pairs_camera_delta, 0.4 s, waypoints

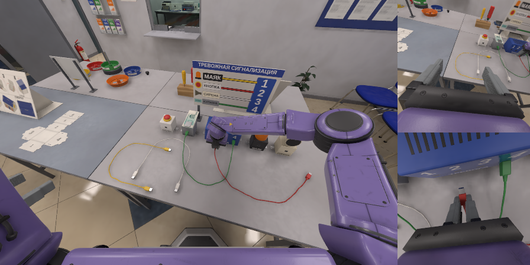R 92 73 716, 6 47 88, 97 19 -17, 15. L -471 144 375, 18 -39 91, 98 16 -12, 94. Base. Head 0 49. Camera 1458, 0 -66 -75

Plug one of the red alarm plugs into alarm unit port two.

R: position x=+7 y=-19 z=+17 rotation rx=+0.6 ry=+0.0 rz=+0.0 grip=-15 | base forward=+0 left=+0 turn_left=+0.0 | head pan=+0.1 tilt=+0.0
